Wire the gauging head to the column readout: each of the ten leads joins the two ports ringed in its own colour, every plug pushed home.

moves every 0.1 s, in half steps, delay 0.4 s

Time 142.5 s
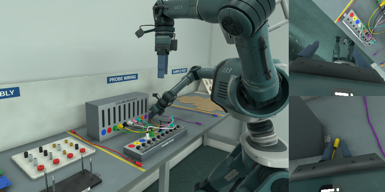C513 R509611571448576540560500580027e590536592 L518522428500600500520500598110e553480362

hold
hold
hold
R496470493
R495438489
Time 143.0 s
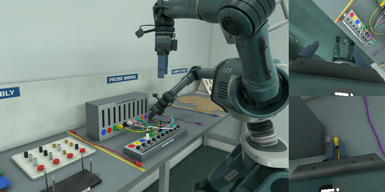C513 R509611571448576540560500580013e590536592 L518522428500600500520500598110e553480362

R499408496
R509396510
R518384522
R521380523501502502500
R521378515497506505500e543470507
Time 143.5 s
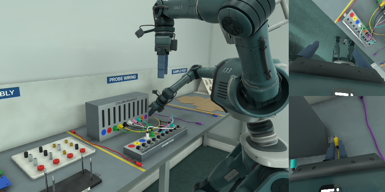C513 R508600570448576539560500580013e592532592 L518522428500600500520500598110e553480362

R518384497492514508500e526470503
R510418452478530516500e487476497
R501458406466544526500e442480485
R494488379459554532500e413484478
R493500374457554532500e397486464
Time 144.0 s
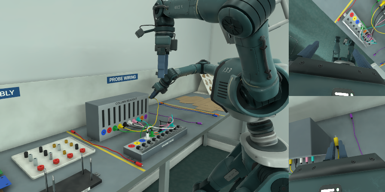C513 R514569573447575540564505577013e604524595 L518522428500600500520500598110e553480362

R492506372455554533500e390492455
R492506372455554533500e388502446
R492506372453556533500e386506430
R490506372453554532500
R490506372453554532500e399498409
